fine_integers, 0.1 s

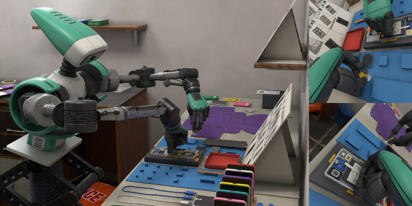R 513 -7 24, 0 -1 -100, 0 100 -1, 2, tips 17 34 106, 18 60 108, 6 43 74, -10 40 66, -22 39 59. L 562 164 74, 0 0 -100, -57 82 0, 4, tips 15 -36 125, 24 -55 126, 5 -56 125, -10 -43 56, -22 -42 51. Base. Camera 907 -1483 614, -29 92 -25, 96 29 -2
51285,-690,2427,66,-31414,232,240,1747,3421,10633,1808,6000,10772,635,4321,7384,-973,4034,6589,-2167,3919,5935,56178,16373,7392,9394,-29966,44,424,1456,-3625,12456,2412,-5522,12574,533,-5577,12492,-988,-4267,5613,-2188,-4188,5098,0,0,0

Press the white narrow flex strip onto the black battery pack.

51316,-686,2084,65,-31421,231,221,1742,3423,10644,1758,5987,10765,630,4330,7404,-975,4030,6543,-2167,3944,5872,56182,16378,7392,9393,-29966,45,0,1586,-4678,12126,2223,-4823,12314,540,-5148,12291,-999,-4274,5652,-2149,-4197,5100,-8,1,-1
